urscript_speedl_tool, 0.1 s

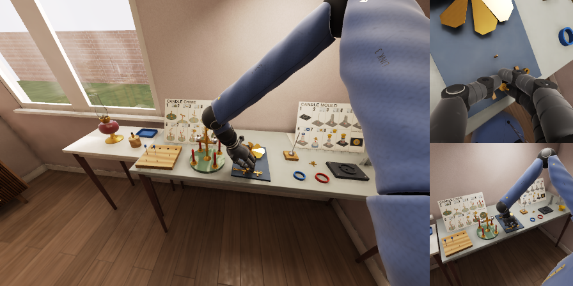R 168 527 543, 49 86 12, 73 -33 -59, 0, tips 0 -11 176, 15 3 175, -15 16 179. Base. Head -7 34. Camera 1375, 0 57 82, 100 0 0

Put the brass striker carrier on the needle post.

speedl(in_tool([0.020, 0.019, -0.053, 0.00, 0.00, 0.00]), a=5)
rq_move(255)
set_thumb([0.000, 0.000, 0.000])
set_index([0.000, 0.000, 0.000])
set_middle([0.000, 0.000, 0.000])
set_base([0.000, 0.000, 0.00])
set_head([0.00, 0.00])
